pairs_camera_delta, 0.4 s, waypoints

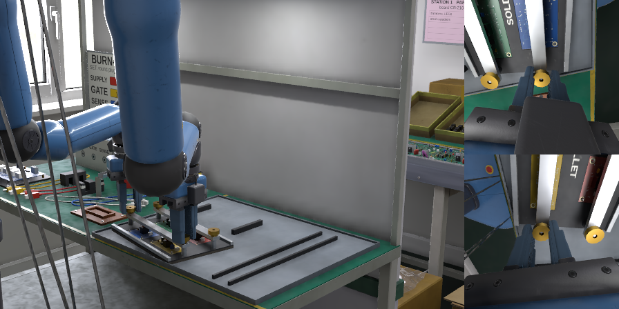R -100 168 1463, 0 97 24, 63 -18 76, 24. L -238 123 1648, 0 97 23, -93 8 -35, 24. Base. Camera 572, 0 -97 -24

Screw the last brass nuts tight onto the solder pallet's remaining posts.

R: position x=-1 y=+2 z=+0 rotation rx=+0.1 ry=+34.5 rz=+8.6 grip=+10 | L: position x=+0 y=+0 z=+0 rotation rx=+0.2 ry=+34.5 rz=+8.3 grip=+15 | base forward=+0 left=+0 turn_left=+0.0
